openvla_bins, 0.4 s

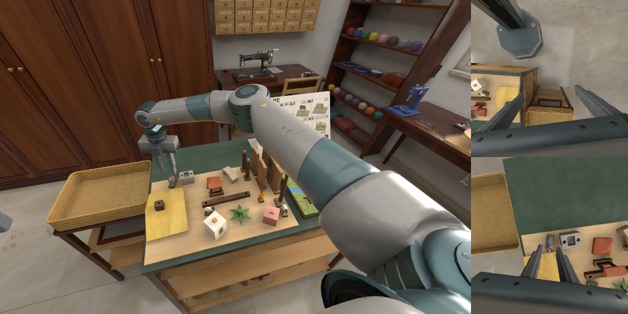R -276 58 771, 0 75 66, 100 2 -2, 34. L -467 135 300, 0 75 66, -89 30 -34, 128. Base. Head -27 41. Camera 1452, 0 -75 -66

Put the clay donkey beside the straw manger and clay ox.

128 154 151 128 128 128 68 128 128 128 128 128 128 255 128 128 128 128 128
